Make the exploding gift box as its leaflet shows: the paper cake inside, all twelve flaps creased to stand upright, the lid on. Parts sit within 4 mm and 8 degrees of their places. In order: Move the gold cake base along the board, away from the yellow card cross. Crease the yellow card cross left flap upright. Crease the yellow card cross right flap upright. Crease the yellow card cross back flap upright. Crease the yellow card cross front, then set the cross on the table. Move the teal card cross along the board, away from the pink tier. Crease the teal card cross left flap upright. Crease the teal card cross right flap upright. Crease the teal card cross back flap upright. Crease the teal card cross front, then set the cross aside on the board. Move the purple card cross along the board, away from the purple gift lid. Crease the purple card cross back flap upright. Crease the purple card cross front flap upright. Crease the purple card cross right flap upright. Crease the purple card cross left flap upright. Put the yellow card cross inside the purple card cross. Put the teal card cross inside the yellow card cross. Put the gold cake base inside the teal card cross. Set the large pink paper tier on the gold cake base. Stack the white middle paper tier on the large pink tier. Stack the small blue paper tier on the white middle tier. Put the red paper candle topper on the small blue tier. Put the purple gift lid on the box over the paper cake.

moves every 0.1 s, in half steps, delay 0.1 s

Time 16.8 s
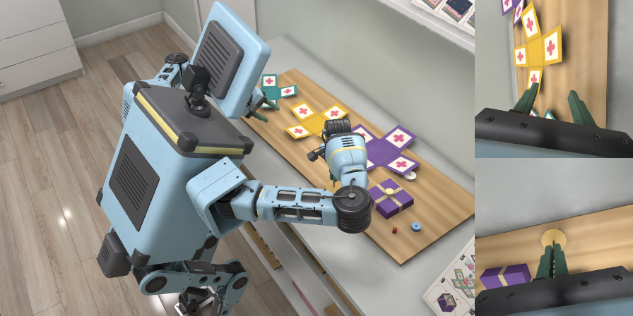C544 R556802524501600500446501584004e553746448 L508799611569571513430571486056e417769659

hold
L500500500500500500497
hold
L500500500500500500497
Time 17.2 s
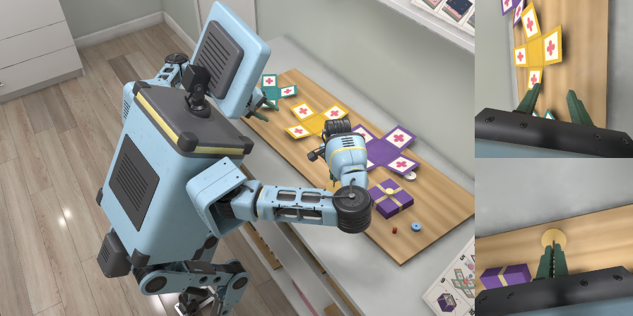C544 R556802525501600500446501584004e553746448 L508799611569571513430571486050e417769659

hold
L500500500500500500497
hold
L500500500500500500497
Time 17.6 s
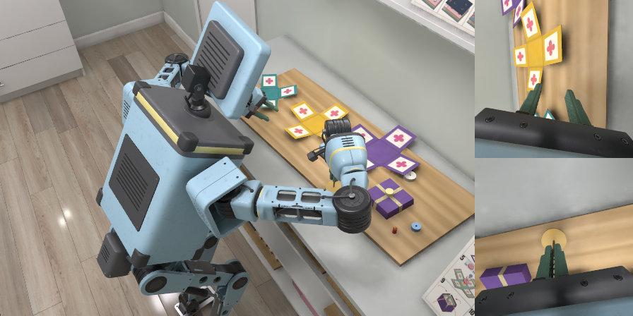C544 R556802525501600500446501584004e553746448 L508799611569571513430571486044e417769659

hold
L500500500500500500497
hold
L500500500500500500497
